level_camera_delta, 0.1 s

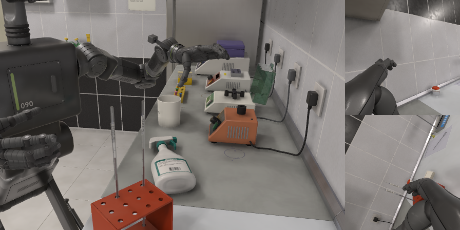R -248 242 531, 84 -15 53, 55 17 -82, 96, tips 15 -12 123, 21 106 124, 4 106 125, -13 107 122, -28 104 102. L 91 228 890, 21 57 -79, -72 64 27, 96, tips 15 36 107, 21 -130 107, 4 -130 108, -13 -131 105, -31 -125 84. Camera 1409, 0 38 93, 100 -1 0

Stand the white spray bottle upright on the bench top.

R500500500500500500500 L501501474502507482500t500500501i500500501m500500500r500500500l500500500
